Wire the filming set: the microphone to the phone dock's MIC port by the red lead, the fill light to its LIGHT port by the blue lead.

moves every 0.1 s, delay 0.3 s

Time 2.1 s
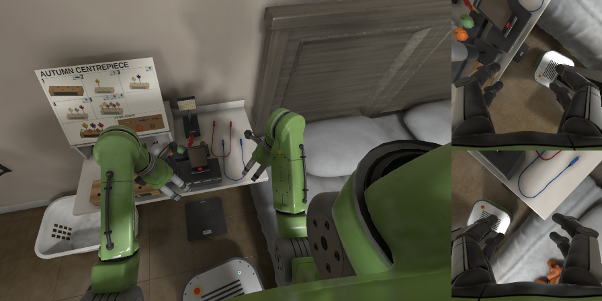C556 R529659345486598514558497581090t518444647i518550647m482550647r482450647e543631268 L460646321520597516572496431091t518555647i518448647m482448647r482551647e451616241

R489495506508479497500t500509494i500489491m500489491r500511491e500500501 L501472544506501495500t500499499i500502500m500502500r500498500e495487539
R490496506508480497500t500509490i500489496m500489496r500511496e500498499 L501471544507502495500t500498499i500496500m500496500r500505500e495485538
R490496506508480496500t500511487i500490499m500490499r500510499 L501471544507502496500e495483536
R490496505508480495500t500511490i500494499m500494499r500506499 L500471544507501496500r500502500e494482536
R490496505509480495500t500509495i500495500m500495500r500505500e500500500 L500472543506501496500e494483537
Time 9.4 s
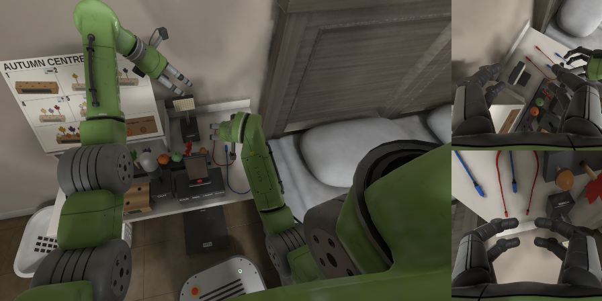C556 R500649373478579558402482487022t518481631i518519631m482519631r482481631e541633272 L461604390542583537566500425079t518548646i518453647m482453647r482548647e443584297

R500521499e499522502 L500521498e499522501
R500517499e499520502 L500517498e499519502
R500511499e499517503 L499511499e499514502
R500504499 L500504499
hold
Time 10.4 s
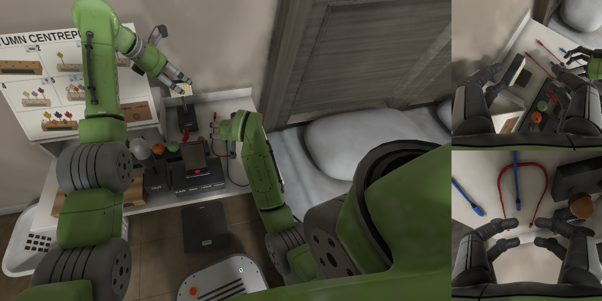C556 R501648373478579558403482487022t518481631i518519631m482519631r482481631e540633273 L461603390542583537566500425079t518548646i518453647m482453647r482548647e443583297

R500520502476501491500 L497523513t500495500
R500518502475501491500 L497525515t500496500i500505500m500505500r500495500
R500517502474501491500 L498530512t500495500i500505500m500505501r500495500
R500518504474501491500 L500533510t500495500i500505500m500504503r500495500
R500522506479500492500 L501535509t500495500i500505500m500502504r500495500
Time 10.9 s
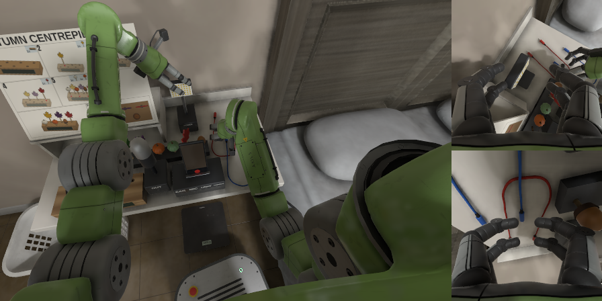C556 R501654373485590540401487491022t518481631i518519631m482519631r482481631e536629283 L460607394542583537566501425072t518544646i518456647m482459646r482544647e443584299

R500525506485500494500 L502535506t500495500i500505500m500501506r500495500
R500524504491500497500 L504534503t500495500i500505500m500498507r500495500
R500518502 Lt500495500i500505500m500497508r500495500
R501511501 Lt500495500i500505500r500495500
Lt500495500i500505500m500496509r500495500
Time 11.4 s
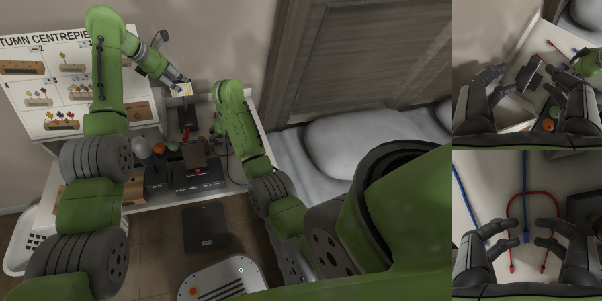C556 R501664375499600503400499495022t518481631i518519631m482519631r482481631e529619304 L458609400539582541566506425058t518536646i518463647m482476638r482538647e442583303

Lt500495500i500505500r500495500
Lt500495500i500506500r500495500
Lt500495500i500506500r500495500
Lt500495500i500506500m500491509r500495500
Lt500495500i500506500r500495500
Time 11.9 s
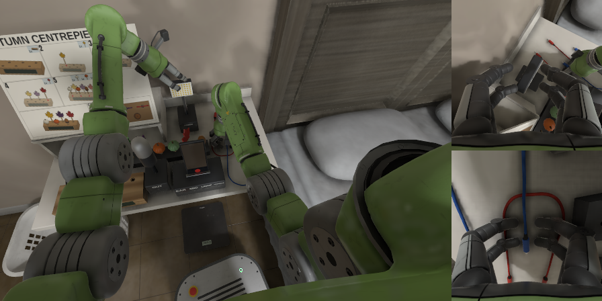C555 R501669375500600500400500495022t518481630i518519630m482519630r482481630e529620305 L457609401539583541566506425044t518529647i518469647m482477638r482531647e442583304

Rt500499500 Lt500495500i500506500r500494500
Ri500499500 Lt500495500i500506500r500495500
Rm500499500 Lt500495500i500506500r500494500
Lt500495500i500506500r500494500
Rt500500501 Lt500495500i500506500r500494500
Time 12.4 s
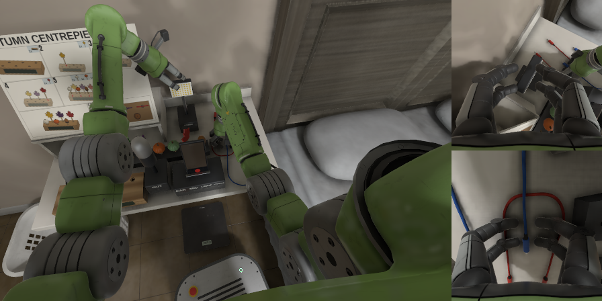C555 R501669375500600500400500495022t518481630i518519630m482519630r482481630e529620305 L457609400539583541566506425026t518521646i518479647m482476638r482523647e442583304

Lt500495500i500506500r500494500
Ri500500501r500500501 Lt500495500i500506500r500494500
R500503502m500501500 Lt500495500i500506500r500494500
Lt500495500i500506500r500494500
Ri500501500 Lt500495500i500505499r500499499
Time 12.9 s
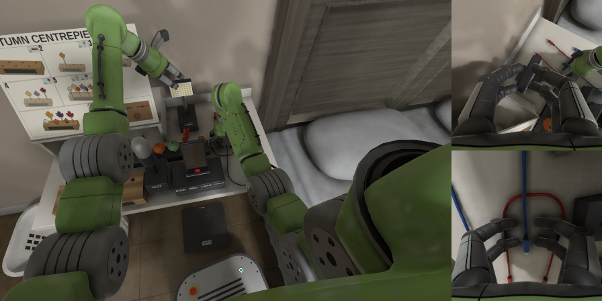C555 R501669375500600500400500495022t518481630i518519630m482519630r482481630e529620305 L457609400539583541566506425009t518513646i518488647m482476638r482515647e442583304

Lt500499499i500504498m500495508r500495498
Lt500493496i500513493m500505506r500485493
L506530500t500497497i500508496m500501507r500490496
Rr500500499 L506520501494501497500t500508501i500494500m500495508r500503499
L507510501493501498500t500527502i500473502m500485509r500523501
L507502502t500533501i500461501m500479508r500536500
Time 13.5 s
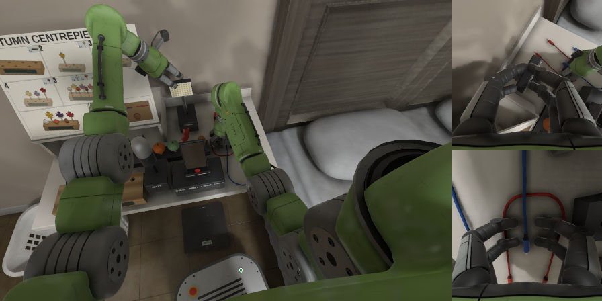C555 R501668375500600500400500495022t518481631i518519631m482519630r482481631e529620305 L457609400539583541566506425000t518507646i518495646m482476638r482510647e442583304

L506498501496500498500t500529499i500466500m500476507r500532500
Rr500500501 L503495501
Rm500500501 L501495498m500495500
Rt500498501 L501505497t500502500
L501513498m500501500
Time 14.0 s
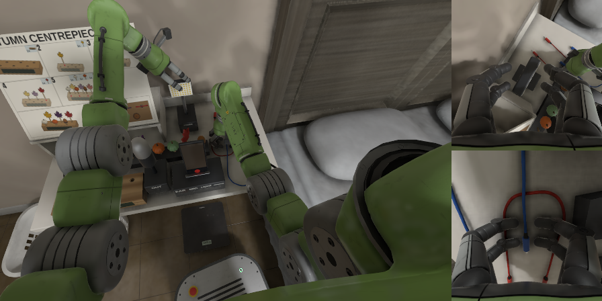C556 R501668374500600500400500495021t518481630i518519630m482519630r482481630e529619303 L459609399539585535566501425061t518539647i518462648m482458647r482539647e443578304

Rr500499501 L502518499m500501500
L502519499
Ri500501501 L502516499
Rm500501501 L501512499
hold
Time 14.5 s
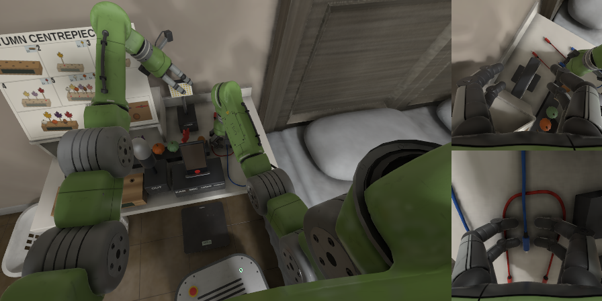C556 R501668374500600500400500495022t518481630i518519630m482519630r482481630e529619303 L460612399540585535566500425076t518546647i518454647m482453647r482546646e444580303

Rt500499501 L500502498
hold
hold
Rt500503501i500497501m500497501r500503501 Lt500497500i500503500m500503500r500496500
Rt500505500i500495500m500495500r500505500 Lt500495500i500505500m500505500r500495500
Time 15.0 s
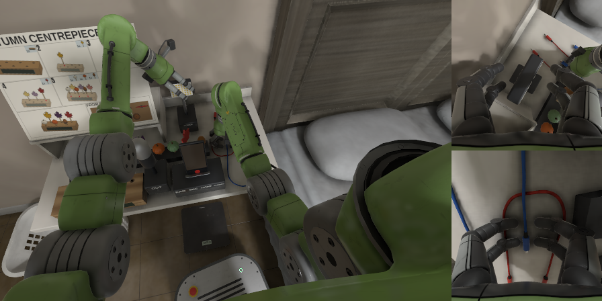C556 R501668374500600500400500495022t518481630i518519630m482519630r482481630e529619302 L460617399540585535566500425076t518546647i518454647m482454647r482546646e444583302

Lt500495500r500495500
Rt500504500i500495500m500495500r500505500 Lt500495500i500505500m500505500r500495500
Ri500495500m500495500r500505500 L500500499t500495500i500505500m500505500r500495500
Rt500503500i500495500m500495500r500505500 Lt500495500i500505500m500505500r500495500
Rt500503500i500495500m500501500r500499500 Lt500495500i500505500m500505500r500495500
Rt500504500i500495500m500501500r500499500 Lt500495500i500505500m500505500r500495500
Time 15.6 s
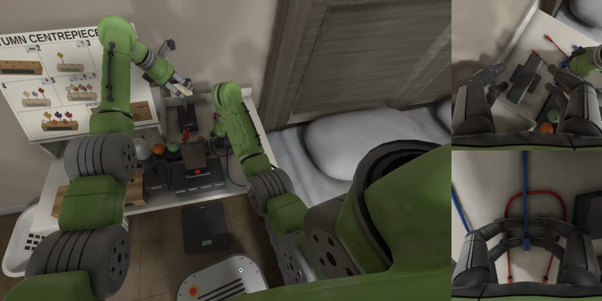C556 R501668374500600500400500495013t518486630i518514630m482514630r482486630e529620303 L460617399540585535566500425066t518541647i518459647m482459647r482541646e444583302

Rt500504500i500495500 Lt500495500i500505500m500505500r500495500
Ri500496500 Lt500495500i500505500m500505500r500495500
Rt500504500i500495500 Lt500495500i500505500m500505500r500495500
Lt500495500i500505500m500505500r500495500
Rt500502500i500498500 Lt500495500i500505500m500505500r500495500
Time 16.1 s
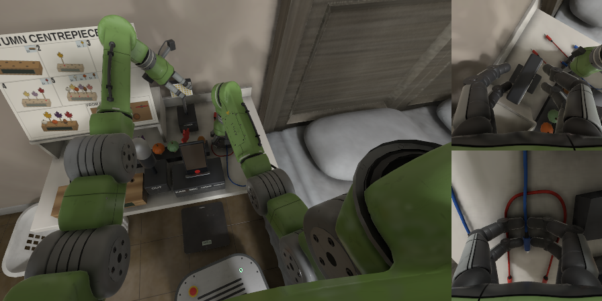C556 R501668374500600500400500495001t518490630i518508630m482513630r482487630e529620303 L460617399540585535566500425051t518533647i518466647m482466647r482534647e444583302

Rt500503497i500494496m500494497r500506497 Lt500495500i500505500m500501500r500495500
Rt500507495i500488493m500488494r500512494 Lt500500499i500505500r500495500
Rt500509494i500484490m500485491r500515491 Lt500501500i500505500r500495500
Li500505500m500500499r500495500
Ri500486491 Li500505500r500495500
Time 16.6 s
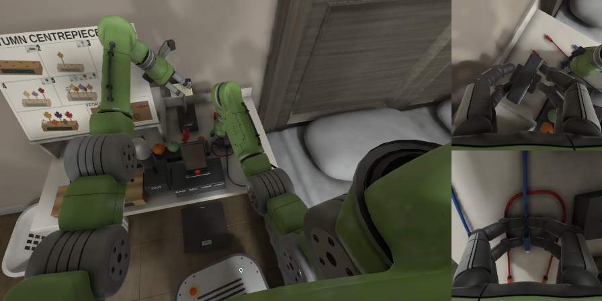C556 R501668374500600500400500495000t518492630i518507631m482513630r482487630e529619303 L460617399540585535566500425037t518527647i518473647m482470647r482526647e444583302

Rr500514493 Li500505500r500495500
Li500505500r500495500
Rt500508495 Li500505500r500495500
Li500506500r500495500
Li500506500r500495500
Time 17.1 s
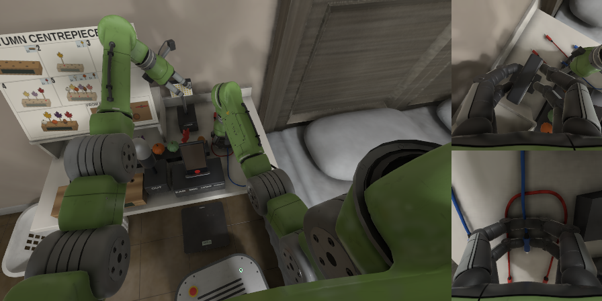C556 R501669374500600500400500495000t519493629i518503629m482511629r482489629e529620302 L460617399540585535566500425031t518528647i518481647m482469646r482519647e444583302

Li500506500r500495500
Li500501500r500495500
Li500500499r500495500
Lt500498499i500504498r500499499
Lt500491498i500514495m500511498r500490495
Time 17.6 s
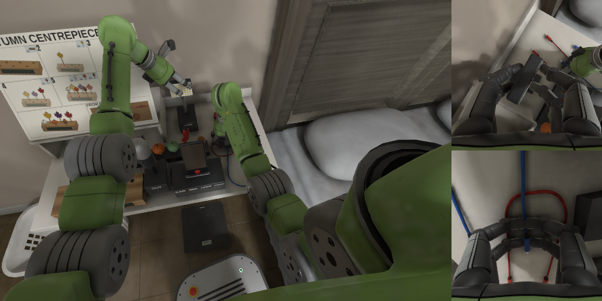C556 R501669374500600500400500495000t519493629i518504629m482511629r482489629e529620302 L460617399540585535566500425025t518528647i518487647m482469646r482512647e444583302

Lt500485496i500523490m500520495r500481490
Lt500482494i500527486m500526492r500476487
Lm500524493
R500501498
R500500498
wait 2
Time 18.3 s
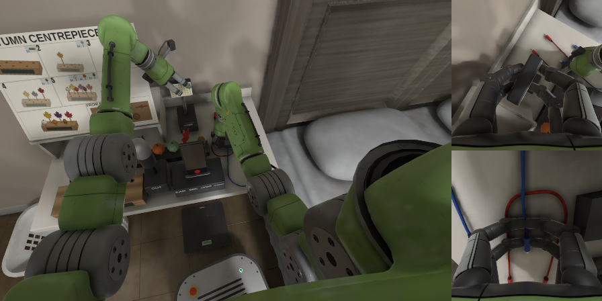C556 R501669373500600500400500495000t519493629i518504629m482511629r482489629e529620302 L460617399540585535566500425020t518525646i518489647m482472646r482509646e444583302

Rm500486493
hold
hold
hold
L500497499
R501498499 L501495499
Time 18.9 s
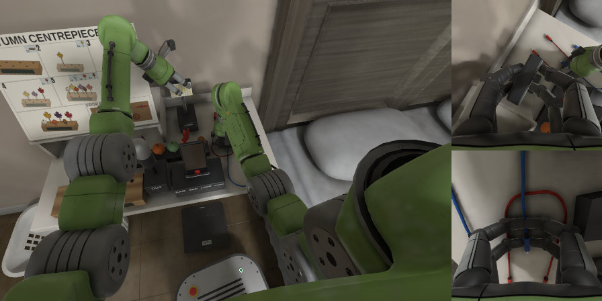C556 R501669373500600500400500495000t519493629i518504629m482510629r482489629e529620302 L461617399540585535566500425020t518525646i518489647m482472646r482509646e444583302

R504488503499497502500 L503494502501495500500
R507477507497494504500i500487492 L506494506501490500500
R506468511496489507500 L510495510501485500500m500520493r500477488
R500467511494484510500 L512495512501482500500i500527486m500520493r500476487
R488471510493480513500m500486492r500515492 L513495512501480500500
R477480509494479515500 L512495512501480500500
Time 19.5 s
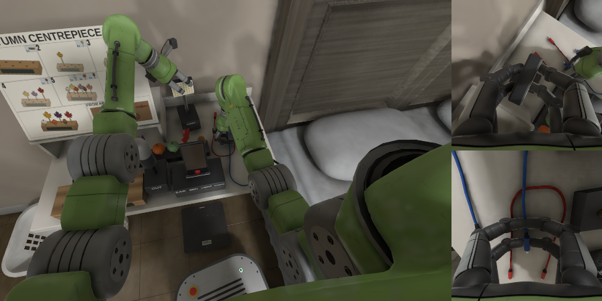C556 R503663375496600497401496489000t519493629i518504629m482510629r482489630e530617304 L462617401536585538572500431019t518524646i518489647m482474646r482510646e446583302

R471491509495480515500 L510496511501483500500
R471501509496482515500e496492517 L507497508501487500500e509500504
R475511508497485513500 L503498503501493500500
R481517508498489510500t500509495 L500499499
R485519508500494506500
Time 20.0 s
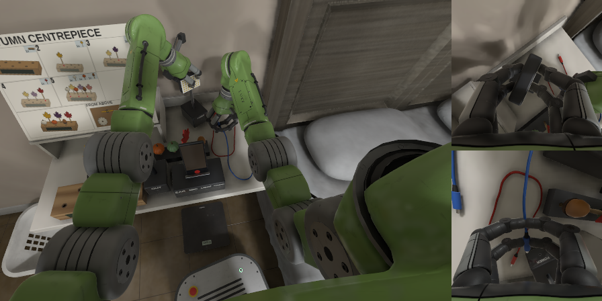C556 R493653380477595481414471458000t519493629i518504629m482510629r482489630e529605317 L468617408523585547590500457019t518524646i518489647m482474646r482510646e452582303

R489519506501498503500 L499499497t500485495r500477488
R493513503i500486491
hold
hold
hold
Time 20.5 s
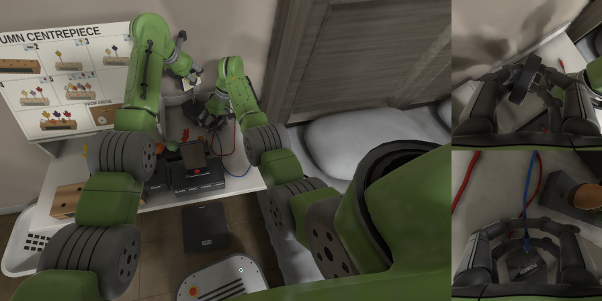C556 R485661385468591474425459447000t519493629i518504630m482510629r482489630e526603326 L468616409521585549592500461019t518524646i518489647m482474646r482510646e454582303

Lr500476487
hold
R500499498500499500500
R503499500499497499500 L501498496
R505498502499494499500 L502497494
R506498502499493499500 L504497492
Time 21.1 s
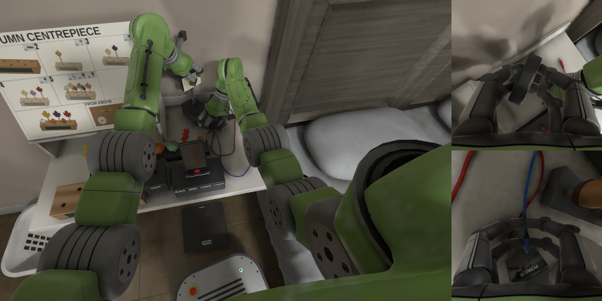C556 R484661385468591475425459447000t519493630i518504629m482510629r482489630e526604326 L468616409521585549592500461019t518524646i518489647m482474646r482510646e454582303

R506498501499493499500 L505498491
R505497500499494499500 L505499493
R504497500499496499500 L503500495
R502498499500498499500
hold
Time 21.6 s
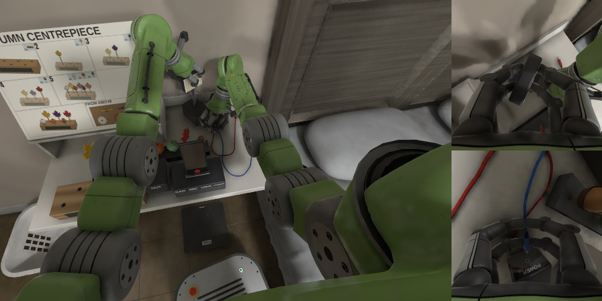C556 R487661386472591470431459441000t519493630i518504629m482510629r482489630e525599330 L470616407521585549592500461019t518523646i518489647m482474646r482509646e455584302

R500499498
hold
hold
hold
hold
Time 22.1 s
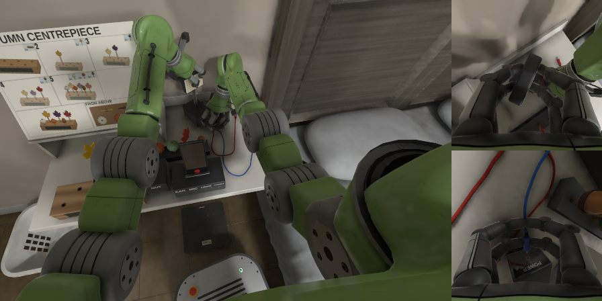C556 R488661387474591468432459439000t519493630i518504629m482510629r482489630e525597332 L470616407521585549592500461019t518523646i518488647m482474646r482509646e455585301

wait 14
R496498502500501500500t500510493i500484489m500483490r500517489 Lt501483494i499532481m499524491r499473485
R493498505t500512492i500482487m500481488r500520488 Lt501480492i499535478m499528489r499469482
R492498506500501500500i500481486r500520487 Li499536477m499529488r499468481
R494498504m500481488 L499500498t500480492i499536477m499529488
R497498501 L500504498
R498499500 L500508497
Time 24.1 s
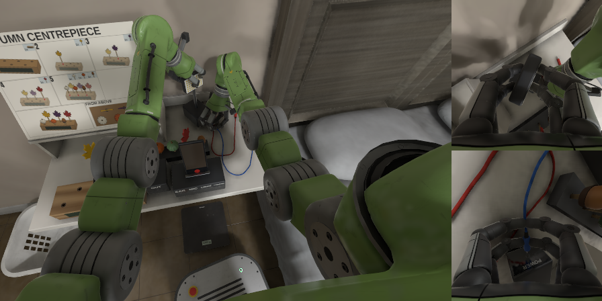C556 R486661388474591468431459440000t519494629i518504629m482510629r482489630e524595334 L470616407521585549592500461019t519523646i518488647m482475646r482509646e455585301

R497499502 L501509497
R495499504 L501511496
R493499506 L502511496
R492498507 L502511496
R494498505 L502511497
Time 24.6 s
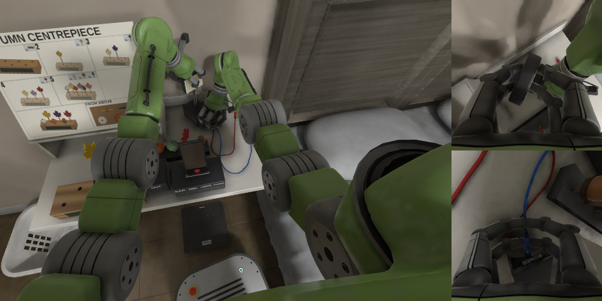C556 R485661391473591468431459440000t519494629i518504629m482510629r482489630e522593337 L470616407521584550592500461018t519522646i518488647m482475645r482509646e454585302

hold
hold
R499498500 L500512499
R500498498500500499500 L498512500
R501498497 L498512500
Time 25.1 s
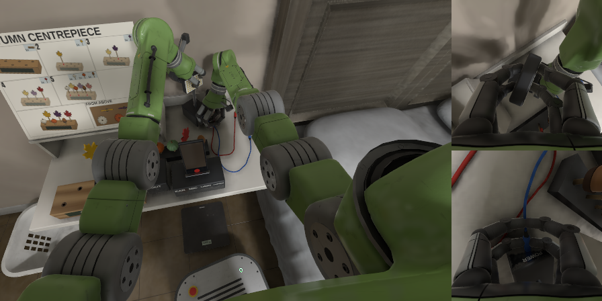C556 R483661393473591468431459440000t519494629i518504629m482510629r482489630e521590340 L470616407520584550592501461018t519522646i518488646m482475645r482509646e455586302

R501498496 Lm499528489r499470482
hold
R501499496
hold
R501499497
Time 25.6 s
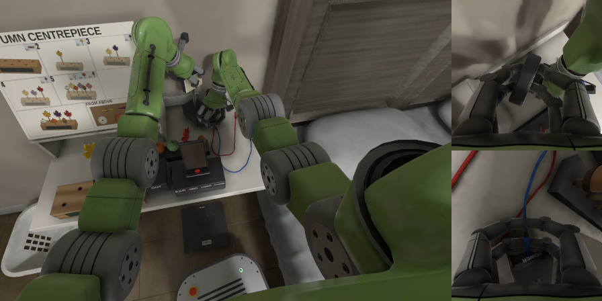C556 R484661392474591469431460440000t519494629i518504629m482510629r482489630e522591338 L470616407521584550592500461018t519522645i518488646m482475645r482509646e455585302

hold
hold
Rt500506495i500490492m500488493r500513492
Rt500495500i500505498m500500498r500500498
Rt500487503i500514501m500508501r500492501
R502497499t500487502i500516502m500509501r500492501
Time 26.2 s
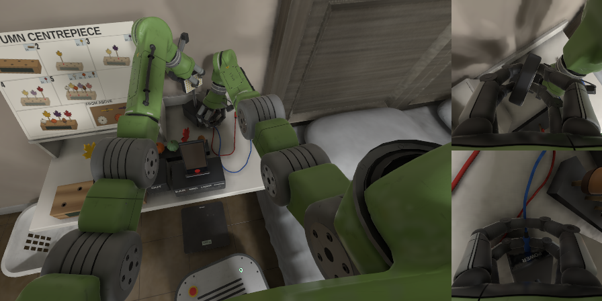C556 R484661392474591468431459440000t519494629i518504629m482510629r482489630e522591338 L470616407521584550592500461018t519522645i518488646m482475645r482509646e455585302

R507487501t500490501i500513502m500509502r500492502
R514477505502501500500t500497499i500505501m500504501r500496501e507498498
R523476507507507497500t500500499i500501500r500499500e513518487
R529482507513513495500t500501500m500499500e515536475 L502509497
R528489504519519494500 L502502497
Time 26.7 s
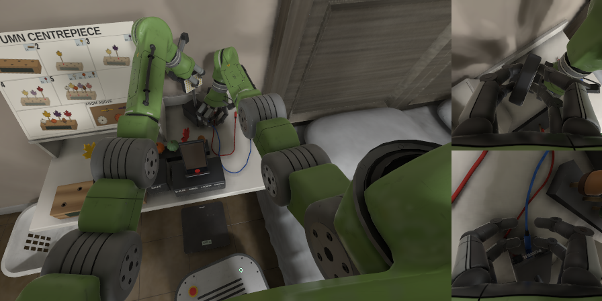C556 R485658392474591469431460440024t519480631i518520631m482520630r482481631e522590338 L470616407521584550592500461018t519522645i518488646m482475645r482509646e455585302

R523492503522523495500 L501496496
R519494503524525496500 L500495495500503500500r500469481
R518495505525525498500 L499495493501505500500
R517495505526524501500 L497496489501508500500
R518494505526524503500 L496495486501510500500
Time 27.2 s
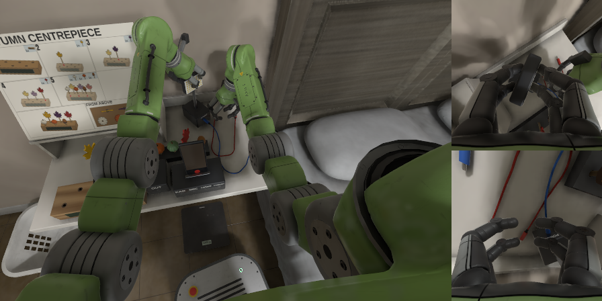C556 R498651397477597505413481455023t519480631i518520631m482519630r482480631e529609323 L470617406521585548592500460018t519522646i518489646m482475645r482509646e455585301

R519493505525521505500 L495495486501510500500
R517494505521517506500 L495495487500510500500
R511496503513510504500 L496496489500509500500
L497498492500507500500r500467480
L498499494
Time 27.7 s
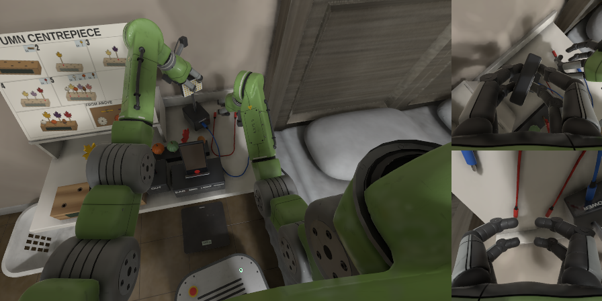C556 R508648402484583553401489488023t519480631i518520631m482519630r482480631e534628302 L469617401529585545585500447018t519522646i518489646m482475645r482510646e452587299

L499499496r500469482
L499499497501500501500
hold
hold
R500507501491501498500 Lt500486495i500527485m500519493r500477488
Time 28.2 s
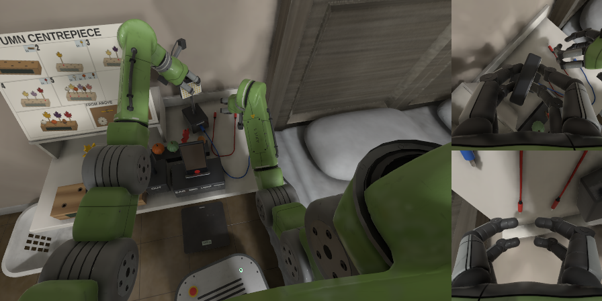C556 R510648403486579560401488493023t519480631i518520631m482519630r482480631e535631297 L469617399532585542580499440018t519522646i518489647m482475645r482510646e450587299

R500516503481502497500 Lt500496499i500509497m500506499r500493498
R500517504476503496500 Lt500501500i500499500m500499500r500501500
R500516503475503496500 L499499498500500500500t500501500i500499500m500499500r500501500
R500515502474503495500 Lt500502500i500499500m500499500r500501500
R500516502475503495500 Lt500502500i500499500m500498500r500502500
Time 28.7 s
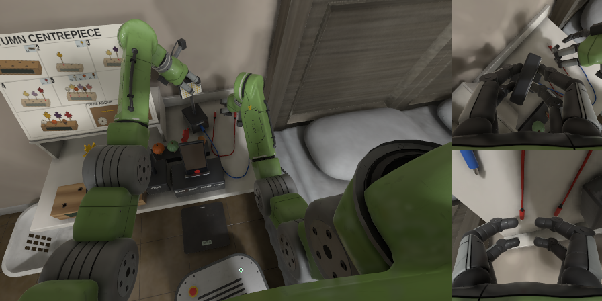C556 R510653404489588546401489497023t519480631i518520631m482519630r482480631e534628304 L469617399532585543580500440020t519523646i518487647m482474646r482511647e450588299

R500518503479503495500 Lt500506500i500493499m500494500r500508499
R500521503483502496500 Lt500512500i500480498m500487500r500519499
R500519501490501498500 Lt500516501i500475499m500483501r500525500
R500515499 Lt500516501i500478500m500484501r500523501
R500508497 Lt500509500m500491500r500515500
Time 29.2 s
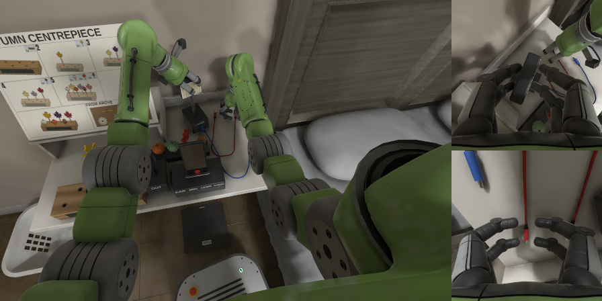C556 R510662405498600509400498504023t519480631i518520631m482519630r482480631e529611325 L469617399532585543580500440027t519527646i518484647m482471646r482514647e450588299

R500502498 Lt500502500m500498500
Lt500498500m500502500
Lm500504500
hold
Ri500499500
